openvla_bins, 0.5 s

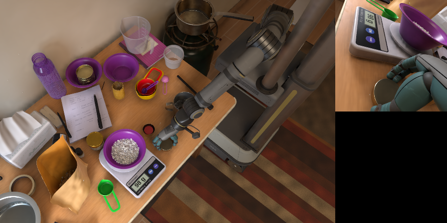R -4 136 1169, 2 63 77, -97 19 -14, 52, tips 13 7 105, 18 70 105, 3 73 105. Camera 1121, 4 -45 -89

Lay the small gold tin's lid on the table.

128 128 128 128 128 128 206 128 124 128 128 134 128 128 131 128
